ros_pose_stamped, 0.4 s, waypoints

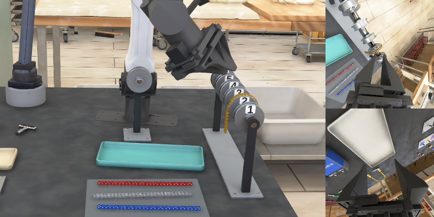R 350 -327 115, 31 29 -91, 3 95 31, 75. L 319 502 219, -14 63 -76, 48 72 50, 19. Camera 1287 473 489, -93 -8 -35, -11 99 4
right_pose: {position: {x: 0.3504, y: -0.3273, z: 0.1147}, orientation: {x: 0.039, y: 0.976, z: 0.152, w: 0.153}}
right_gripper: {position: 0.0750}
left_pose: {position: {x: 0.3186, y: 0.5016, z: 0.2188}, orientation: {x: -0.214, y: -0.914, z: -0.309, w: 0.149}}
left_gripper: {position: 0.0190}

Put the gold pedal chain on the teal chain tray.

left_pose: {position: {x: 0.3223, y: 0.5194, z: 0.2176}, orientation: {x: -0.385, y: -0.829, z: -0.315, w: 0.254}}
left_gripper: {position: 0.0130}
